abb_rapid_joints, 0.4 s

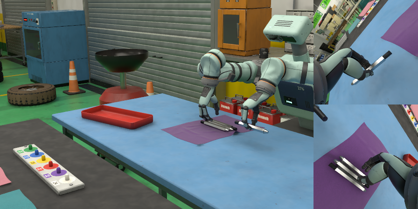R joints 115 30 -58 63 126 -132 105, 625 -8 50, -46 -1 -89, 89 -4 -46, 23, tips 13 22 104, 18 57 106, 4 57 105. L joints 118 73 -77 98 103 -87 80, 659 212 70, 0 0 -100, -100 0 0, 8, tips 12 -25 104, 18 -45 105, 5 -46 105. Torso joints 80. Base. Camera 1624 1143 495, -53 -81 -25, -83 55 -3
T_ROB_R: MoveAbsJ [115.5,30.2,-57.6,62.6,126.4,-131.5,105.1], vmax, fine, tool0;
T_ROB_R: g_MoveTo 22.7;
T_ROB_R: Set_thumb [12.6,21.7,104.4];
T_ROB_R: Set_index [18.0,57.2,105.8];
T_ROB_R: Set_middle [3.6,56.7,104.7];
T_ROB_L: MoveAbsJ [117.8,73.3,-76.8,97.8,102.9,-86.9,79.9], vmax, fine, tool0;
T_ROB_L: g_MoveTo 8.3;
T_ROB_L: Set_thumb [12.1,-24.6,104.1];
T_ROB_L: Set_index [17.7,-44.7,105.5];
T_ROB_L: Set_middle [4.9,-46.2,104.7];
Set_torso [80.4];
Set_base [0.0,0.0,0.0];

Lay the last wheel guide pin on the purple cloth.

T_ROB_R: MoveAbsJ [114.0,46.7,-56.5,87.1,131.2,-132.7,113.6], vmax, fine, tool0;
T_ROB_R: g_MoveTo 22.5;
T_ROB_R: Set_thumb [13.0,21.2,104.7];
T_ROB_R: Set_index [17.9,56.9,105.9];
T_ROB_R: Set_middle [3.1,56.3,105.1];
T_ROB_L: MoveAbsJ [122.3,65.7,-80.1,102.2,101.8,-88.8,95.4], vmax, fine, tool0;
T_ROB_L: g_MoveTo 0.0;
T_ROB_L: Set_thumb [18.6,-60.4,86.0];
T_ROB_L: Set_index [15.8,-22.0,93.0];
T_ROB_L: Set_middle [4.3,-37.4,100.3];
